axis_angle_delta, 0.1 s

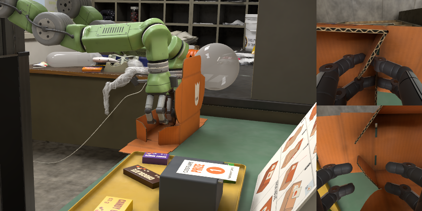R 595 -128 73, 11 8 -99, 5 100 8, 48, tips 18 -32 131, 18 32 130, -18 32 131, -18 -32 131. L 580 87 18, 11 -11 -99, 6 99 -11, 0, tips 18 1 143, 18 -13 146, -18 5 135, -18 20 131. Base. Camera 935 -1198 369, -31 93 -22, 95 32 3

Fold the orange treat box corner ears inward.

right position: 0.4 0.3 -3.2; rotation: 0.47 0.56 -0.68 0.7; gripper: 4.8; thumb: 0.0 0.0 0.0; index: 0.0 0.0 0.0; ring: 0.0 -0.1 0.0
left position: 0.0 -0.1 -0.6; rotation: 0.22 -0.75 0.62 0.5; thumb: 0.1 -1.5 -1.0; index: 0.0 1.4 -0.4; middle: 0.0 1.1 -0.8; ring: 0.0 -0.6 -0.1
base: 0.0 0.0 0.0
